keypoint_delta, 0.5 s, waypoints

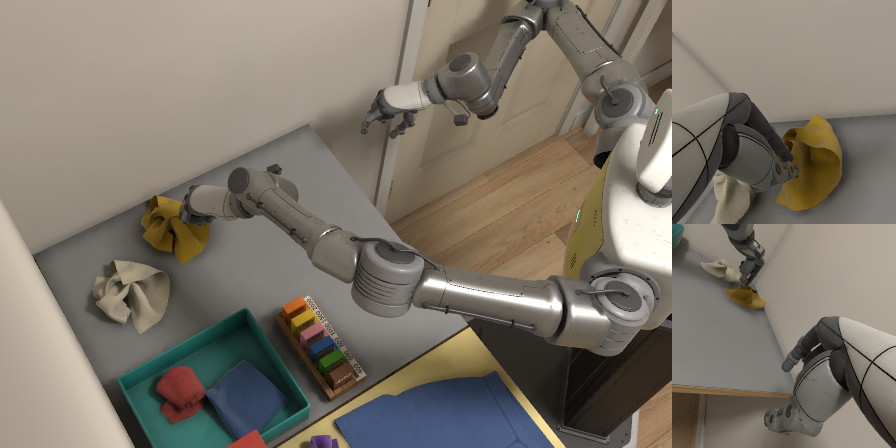R 178 1387 1095, -31 95 -2, -95 -31 -6, 34, tips 13 16 134, 16 85 136, 7 47 81, -11 43 71. L -205 1426 880, -30 95 5, 94 30 -17, 0, tips 17 -41 135, 18 -59 136, 7 -47 80, -11 -43 71. Base. Camera 1504, 5 85 52, 100 -6 0

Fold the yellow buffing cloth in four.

R502501500500501501492496500t500500500i500500500m500500500r500500500 L499547504500500501500500501t501492499i501508499m500500496r500500497 B500500500
